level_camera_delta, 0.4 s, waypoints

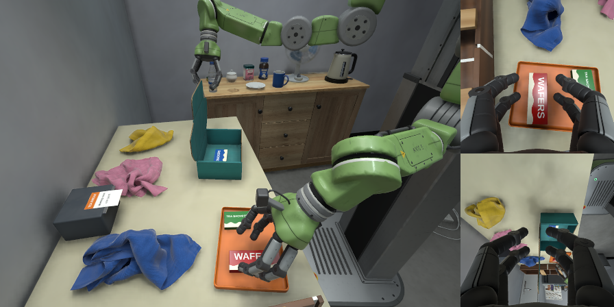R -89 244 793, -8 90 -42, 100 7 -4, 28, tips 18 -22 147, 18 22 147, -18 22 147, -18 -21 147. L 39 391 237, -59 80 -1, -1 0 100, 59, tips 18 37 147, 18 -38 146, -18 -37 147, -18 38 147. Base. Camera 1179, 0 57 82, 100 0 0

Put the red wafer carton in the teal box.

R500500500t500500501i500500500m500500500r500500500 L499526502500500500501t500500500i500499500m500500500r500501500
